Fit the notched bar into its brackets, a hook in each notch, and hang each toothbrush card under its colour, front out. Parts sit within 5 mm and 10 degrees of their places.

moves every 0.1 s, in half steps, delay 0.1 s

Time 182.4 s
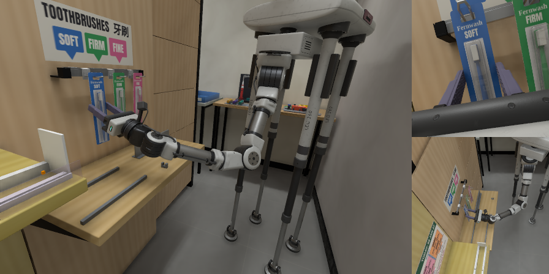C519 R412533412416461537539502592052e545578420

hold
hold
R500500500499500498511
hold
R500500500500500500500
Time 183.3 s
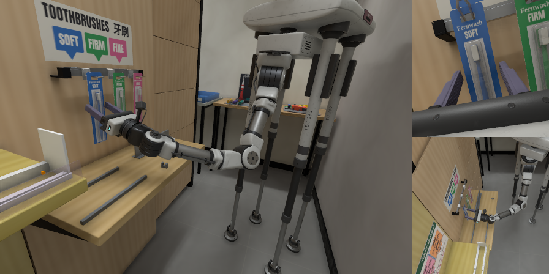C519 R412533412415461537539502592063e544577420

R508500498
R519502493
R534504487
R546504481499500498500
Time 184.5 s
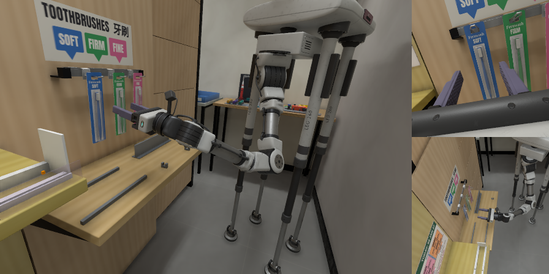C519 R441530399409488539539502592063e569576411

R528492490494502485500e527478470
R519494493495502491500
hold
hold
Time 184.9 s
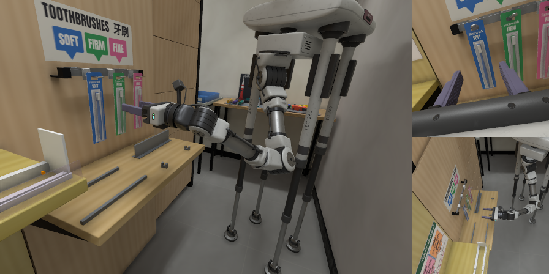C519 R446529397408496539539502592063e573573407

hold
hold
hold
hold
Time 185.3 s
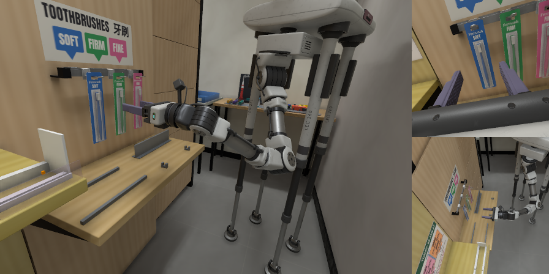C519 R446529397408496540539502592063e573573407

hold
hold
hold
hold
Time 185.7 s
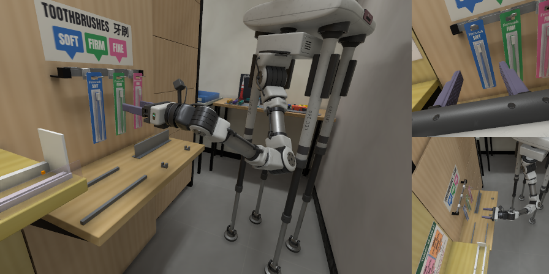C519 R446529397408496540540502592063e573573407

done
